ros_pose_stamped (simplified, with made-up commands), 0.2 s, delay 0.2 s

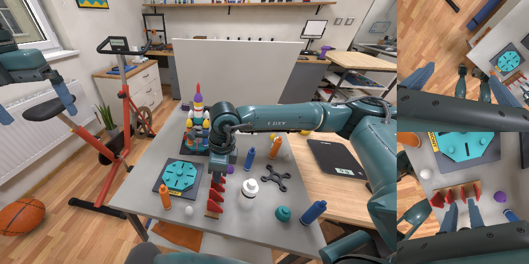R 366 -168 102, 0 0 -100, 87 -50 0, 22. L 486 218 324, 0 0 -100, 0 -100 0, 110. Base. Camera 112 -26 494, 75 -24 -62, -30 -95 0
right_pose: {position: {x: 0.3658, y: -0.1679, z: 0.1018}, orientation: {x: 0.866, y: 0.500, z: -0.003, w: 0.001}}
right_gripper: {position: 0.0218}
left_pose: {position: {x: 0.4865, y: 0.2178, z: 0.3236}, orientation: {x: 1.000, y: 0.001, z: 0.000, w: 0.000}}
left_gripper: {position: 0.1100}
base: {forward: 0.0000, left: 0.0000, turn_left: 0.000}

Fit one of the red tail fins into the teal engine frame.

right_pose: {position: {x: 0.3674, y: -0.1674, z: 0.0815}, orientation: {x: 0.868, y: 0.496, z: -0.003, w: 0.001}}
left_pose: {position: {x: 0.4864, y: 0.2177, z: 0.3237}, orientation: {x: 1.000, y: 0.001, z: 0.000, w: 0.000}}
base: {forward: 0.0000, left: 0.0001, turn_left: 0.000}
